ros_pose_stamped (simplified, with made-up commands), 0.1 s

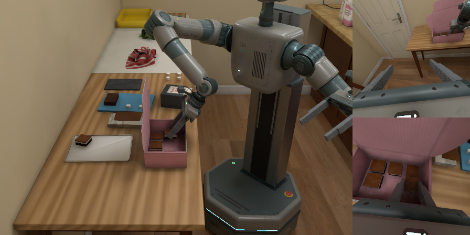R 586 -59 864, 41 -40 -82, -70 -72 0, 44. L 410 475 1048, 80 -32 -50, -45 -88 -15, 128. Base. Camera 1470 913 1708, -59 -63 -51, -73 69 -1
right_pose: {position: {x: 0.5863, y: -0.0593, z: 0.8640}, orientation: {x: 0.885, y: -0.358, z: 0.277, w: 0.113}}
right_gripper: {position: 0.0444}
left_pose: {position: {x: 0.4100, y: 0.4746, z: 1.0475}, orientation: {x: 0.833, y: -0.241, z: 0.495, w: 0.051}}
left_gripper: {position: 0.1280}
base: {forward: 0.0000, left: 0.0000, turn_left: 0.000}

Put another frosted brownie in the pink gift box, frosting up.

right_pose: {position: {x: 0.5862, y: -0.0590, z: 0.8446}, orientation: {x: 0.885, y: -0.357, z: 0.277, w: 0.112}}
right_gripper: {position: 0.0435}
left_pose: {position: {x: 0.4097, y: 0.4746, z: 1.0476}, orientation: {x: 0.833, y: -0.241, z: 0.495, w: 0.051}}
base: {forward: -0.0001, left: 0.0000, turn_left: 0.000}
